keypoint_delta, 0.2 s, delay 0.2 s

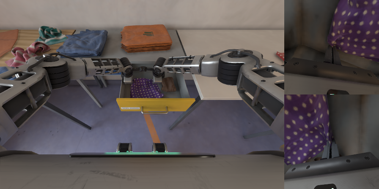R 90 536 463, -2 94 33, 1 -33 94, 3. L -81 537 463, 3 94 33, -1 33 -95, 2. Base. Head 0 57. Camera 1216, 0 84 54, 100 0 0

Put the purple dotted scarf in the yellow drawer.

R500505500499497508499499500 L500505500499502500499498508 B500500500
